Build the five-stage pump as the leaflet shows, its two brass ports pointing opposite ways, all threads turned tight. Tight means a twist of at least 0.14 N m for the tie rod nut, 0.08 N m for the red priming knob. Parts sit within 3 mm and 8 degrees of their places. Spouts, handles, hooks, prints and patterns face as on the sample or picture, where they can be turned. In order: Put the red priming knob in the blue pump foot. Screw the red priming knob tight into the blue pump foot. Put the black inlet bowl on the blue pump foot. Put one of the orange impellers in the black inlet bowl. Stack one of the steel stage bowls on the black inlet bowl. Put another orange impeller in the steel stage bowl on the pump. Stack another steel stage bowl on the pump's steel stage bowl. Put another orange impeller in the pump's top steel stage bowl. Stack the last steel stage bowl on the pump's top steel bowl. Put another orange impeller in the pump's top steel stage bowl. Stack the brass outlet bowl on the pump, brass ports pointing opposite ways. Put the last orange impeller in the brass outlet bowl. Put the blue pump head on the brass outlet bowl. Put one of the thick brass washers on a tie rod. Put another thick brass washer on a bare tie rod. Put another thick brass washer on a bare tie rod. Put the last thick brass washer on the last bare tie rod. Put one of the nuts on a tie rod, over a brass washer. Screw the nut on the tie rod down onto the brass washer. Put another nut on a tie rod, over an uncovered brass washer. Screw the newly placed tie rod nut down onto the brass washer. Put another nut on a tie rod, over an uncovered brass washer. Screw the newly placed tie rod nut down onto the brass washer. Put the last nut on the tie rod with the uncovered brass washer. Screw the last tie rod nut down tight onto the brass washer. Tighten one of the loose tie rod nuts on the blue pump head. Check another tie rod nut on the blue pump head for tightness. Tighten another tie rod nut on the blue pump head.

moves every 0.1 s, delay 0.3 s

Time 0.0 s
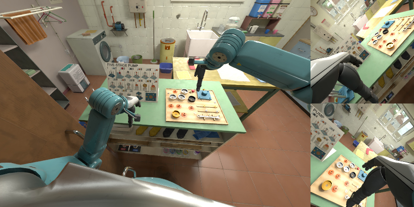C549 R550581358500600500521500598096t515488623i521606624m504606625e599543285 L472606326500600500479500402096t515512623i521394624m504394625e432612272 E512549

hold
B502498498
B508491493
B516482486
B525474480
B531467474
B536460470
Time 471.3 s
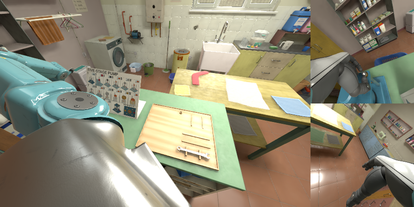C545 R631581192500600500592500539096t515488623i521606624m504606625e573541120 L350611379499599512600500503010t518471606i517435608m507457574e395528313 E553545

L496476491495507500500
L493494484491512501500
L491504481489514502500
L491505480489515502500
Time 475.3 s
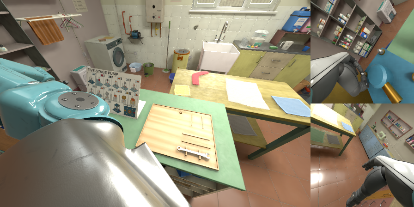C545 R631581192500600500592500539096t515488623i521606624m504606625e573541120 L342612360490597479591500458002t518465606i518440608m507457574e392523303 E553545

L502501501i499513492m500500497
Lt501487493
Li498514491m500500498
Lt502486492
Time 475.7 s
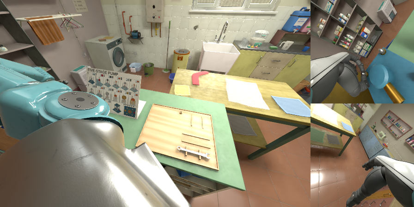C545 R631581193500600500592500539096t515488623i521606624m504606625e573541120 L342611360490597479591501459001t518465606i523442608m507457570e392523303 E553545

hold
Lt505485491i503516491m500500499
hold
hold
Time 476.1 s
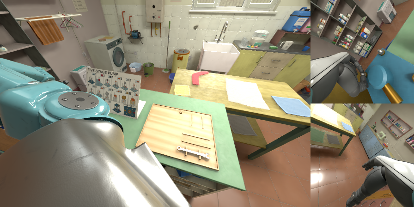C545 R631581192500600500592500539096t515488623i521606624m504606625e573541119 L342611360490597480591501458001t516465606i518441608m507456568e392523303 E553545

Lt504484490i504517490
hold
Lt504483489i504518489m500499499
hold
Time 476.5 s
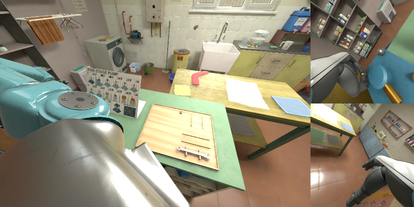C545 R631581192500600500592500539096t515488623i521606624m504606625e573541120 L342611360490597480591501458001t517465606i518442608m507456567e392523303 E553545

Lt504481488i504518488
hold
Lt504481487i504519487m500500499
hold
Lt504480486i504520486
hold
L501501500500503500500t504479486i504521485
L501501500500508500500
L501502500500512500500t504478485i504522484m500500499
L501502500500514500500
L501502500500514500500t504477484i505523483
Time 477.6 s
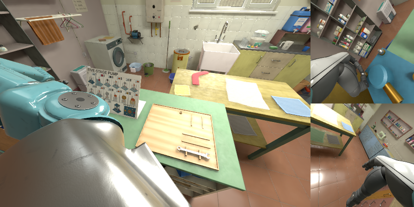C545 R631581192500600500592500539096t515488623i521606624m504606625e573541120 L342611360490597480590501457001t517465606i519442608m507456565e392523303 E553545

L501502500500514500500
L501502500500514500500t504476483i505523482
L501502500500514500500
L501502500499515500500t504475482i506524481m500500499
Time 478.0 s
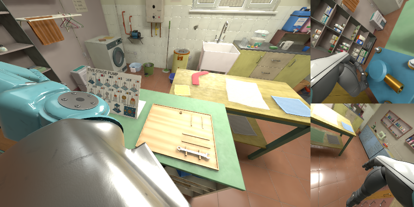C545 R631581192500600500592500539096t515488623i521606624m504606625e573541120 L342611360486597482581501441001t518465606i519442608m507456565e391522299 E553545

L501502500499515499500
L501502500500514499500t504475481i506525480
L501502500500514500500
L501502500500515500500t503474480i507526478
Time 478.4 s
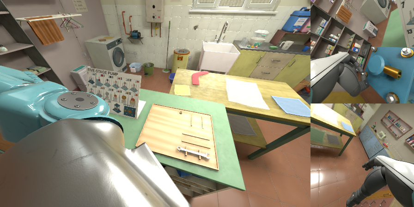C545 R631581192500600500592500539096t515488623i521606624m504606625e573541120 L342611360482597485568501427001t518465606i518441608m507456564e391521296 E553545

L501502501499515500500e499502496
L502502501499515500500
L502502501500514500500t501473479i507527476m500499499
L502503501500511500500
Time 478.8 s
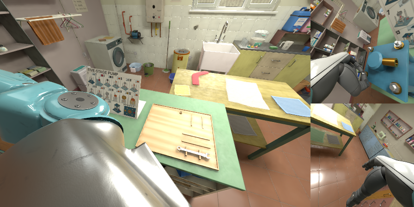C545 R631581193500600500592500539096t515488623i521606624m504606625e573541120 L341611360480597489552501415001t520465606i518441609m507456564e390521294 E553545

L502503501500507500500
hold
hold
hold
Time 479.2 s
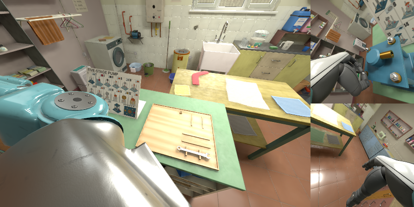C545 R631581193500600500592500539096t515488623i521606624m504606625e573541120 L341611361478597492536501407002t521465606i518441609m507455563e389524290 E553545

hold
L500500500500500500500
hold
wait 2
Lt499483489i504519487
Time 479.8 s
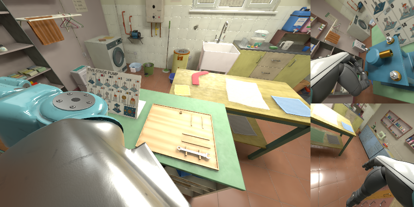C545 R631581192500600500592500539096t515488623i521606624m504606625e573541120 L341611360478597493534501406002t522465606i518441609m507455563e388525288 E553545

Lt500497498i501504498
Lt500501500i500499500
Lt500502500i500498500
Lt500503500i500497500
Lt500503500i499497500
Lt499505500i499495499m500501503
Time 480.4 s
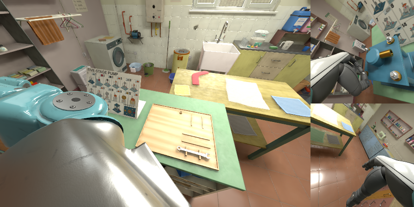C545 R631581192500600500592500539096t515488623i521606624m504606625e573541120 L341611360478597493534501406002t522465606i518441609m507455563e388525288 E553545

Lt497503500m500502507
Li500498499m500502507
Lt497501500m500501507
Lm499500505
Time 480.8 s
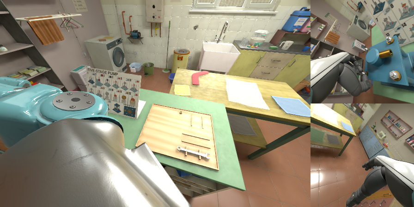C545 R631581192500600500592500539096t515488623i521606624m504606625e573541120 L341611360478597493534501406008t521469606i517436609m507455564e388525288 E553545

hold
hold
L501490501500501499500m500500501
L503478501499500499500
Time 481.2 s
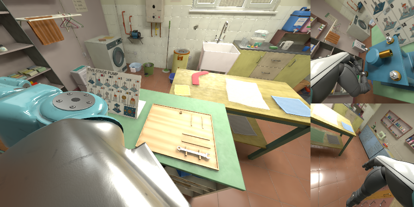C545 R631581192500600500592500539096t515488623i521606624m504606625e573541120 L341611360478597493534501406010t518471606i517435608m506457573e388525288 E553545

L504467501499498500500
L506464503500495501500
L510476505500490501500e519459524
L515493508499485501500e529455548
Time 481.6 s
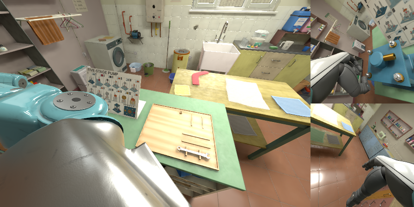C545 R631581192500600500592500539096t515488623i521606624m504606625e573541120 L342605361478597492534500406010t518471606i518435608m506457574e389523286 E553545

L518503508499482501500e534464557
L518505507499481501500e531477550
L517504506499481501500e522489534
L516503507499481501500
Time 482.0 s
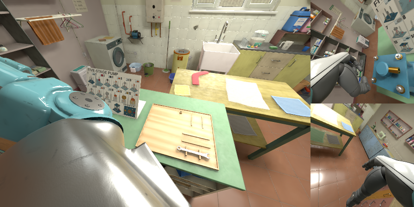C545 R631581192500600500592500539096t515488623i521606624m504606625e573542120 L346597363478597488549500413010t518471606i518435608m506457574e396508296 E553545

L516503508499481501500
L517503508499481501500
L518503508499481501500
L518503508499481501500
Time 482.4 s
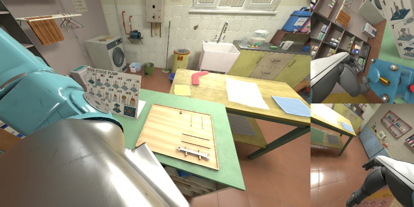C545 R631581193500600500592500539096t515488623i521606624m504606625e573541120 L354598366481596480571500429010t518471606i518435608m506457574e406501312 E553545

L517503508498481501500
L516503508498482501500
L516503508499482501500
L516504507499483501500
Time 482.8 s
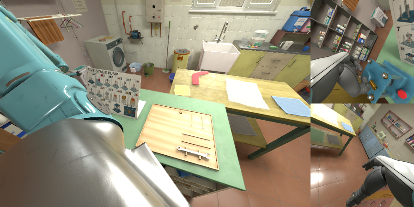C545 R631581192500600500592500539096t515488623i521606624m504606625e573541120 L361600369486596474587500452010t518471606i518435608m506457574e410503319 E553545

L512509505499487501500
L507513503499492500500
L503510501
hold
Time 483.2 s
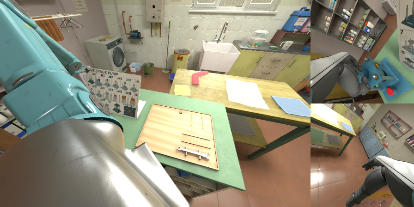C545 R631581192500600500592500539096t515488623i521606624m504606625e573541120 L368601371492595469597501475010t518471606i518435608m506457574e412507325 E553545

hold
hold
hold
hold
hold
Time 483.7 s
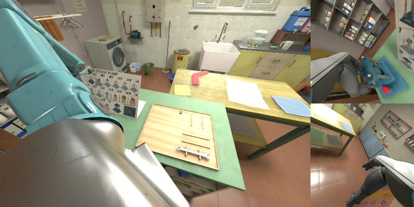C545 R631581192500600500592500539096t515488623i521606624m504606625e573541120 L370604372493595468598500480010t518471606i518435608m506457574e412511328 E553545

L500507499
L499515499
L499517499499500500500
L500514499
L500508500
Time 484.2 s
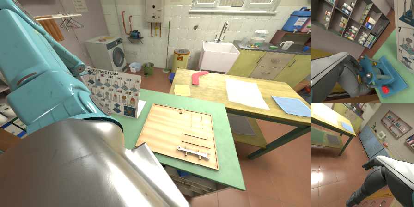C545 R631581192500600500592500539096t515488623i521606624m504606625e573541120 L370606372493595469598500480010t518471606i518435608m506457574e412511329 E553545

L500503500
hold
hold
L500500500
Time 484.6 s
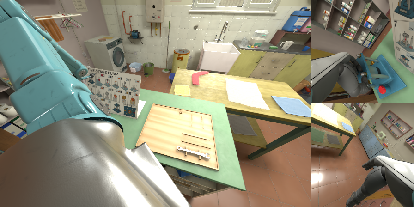C545 R631581192500600500592500539096t515488623i521606624m504606625e573541120 L369611371493594468598500480010t518471606i518435608m506457574e412515331 E553545

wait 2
Lt500495501i501505500
hold
Lt500496500i501505500
Lt500498500i500505500
Li500505500
Lt500504500i500503500
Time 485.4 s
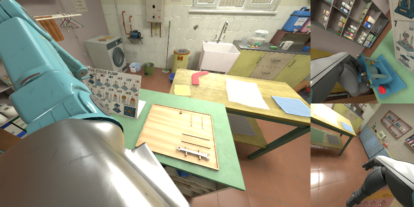C545 R631581192500600500592500539096t515488623i521606624m504606625e573541120 L369611371493594468598500480004t518467607i518439608m506457574e412515331 E553545

Lt501492495i502510494m500500499
Lt502480487i504519485m500500497
Lt504472481i506525478
Li506524479m500500497
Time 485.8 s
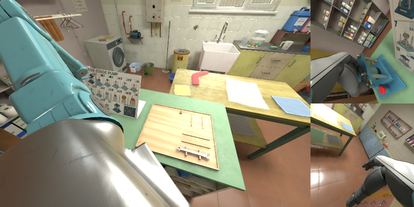C545 R631581192500600500592500539096t515488623i521606624m504606625e573541120 L369611371493594468598500480003t518468607i518442609m506457574e412515331 E553545

Lt504471479i506527478m500500497
Li506527477m500500497
Lm500500497
Lm500500497
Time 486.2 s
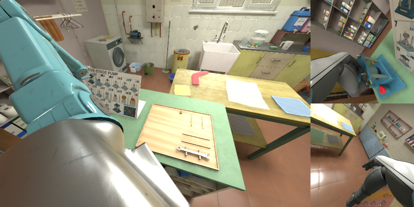C545 R631581192500600500592500539096t515488623i521606624m504606625e573541120 L369611371493594468598500480001t518466607i519442608m506457570e412515331 E553545

hold
Lm500500497
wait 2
L500501500500505500500t505472478m500499498
L500501500500510500500
L500502500500512500500
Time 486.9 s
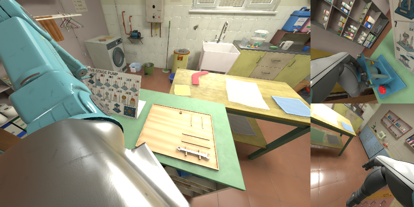C545 R631581192500600500592500539096t515488623i521606624m504606625e573541120 L369611372493594468598500480001t517465607i519442609m506457565e412515331 E553545

L500502500500512500500
L500501500500513500500
L500501500500513500500
L500502500500513500500
